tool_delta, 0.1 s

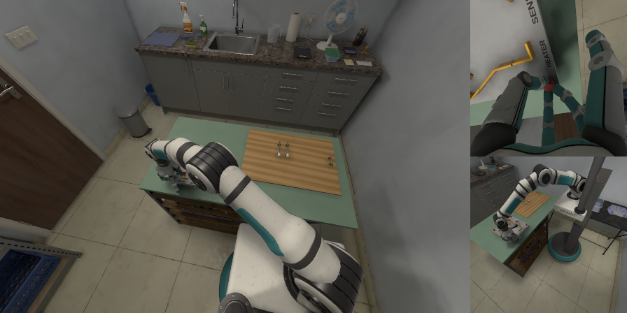R -332 811 448, -3 100 4, -99 -3 -16, 11, tips 0 -13 145, 89 -29 145, 8 12 146, -9 11 146, -89 -29 145. Base. Head 12 54. Camera 1699, 0 81 58, 100 0 0

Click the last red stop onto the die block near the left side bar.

R501500505500500500489t500521485i500500500m487483486r513482486l499500500 B500500500
